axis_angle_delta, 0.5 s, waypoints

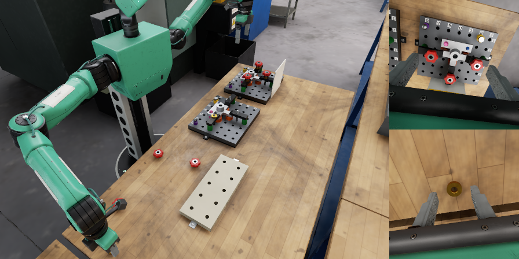R 626 -635 30, 0 0 -100, 99 14 0, 53. L 386 452 286, 0 0 -100, -18 98 0, 110. Base. Camera 1071 -683 824, -50 54 -67, 75 66 -4

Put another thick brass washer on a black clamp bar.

right position: 0.0 0.3 -1.6; rotation: -0.22 -0.14 0.97 0.7; gripper: 3.9
left position: 0.0 0.0 0.0; rotation: -0.99 0.08 0.12 0.1
base: 0.0 0.0 0.0
